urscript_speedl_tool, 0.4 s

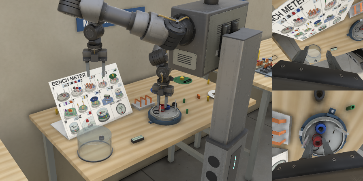R 155 827 1532, 0 100 0, 93 0 -37, 30. L -186 575 1371, 0 100 0, 100 0 4, 60. Base. Camera 893, 0 43 90, 100 -1 0

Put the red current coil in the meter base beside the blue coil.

speedl(in_tool([-0.001, -0.002, 0.027, 0.00, 0.00, 0.00]), a=5) # right
rq_move(255) # right
speedl(in_tool([0.000, 0.000, 0.000, 0.00, 0.00, 0.00]), a=5) # left
rq_move(116) # left
set_base([0.000, 0.000, 0.000])
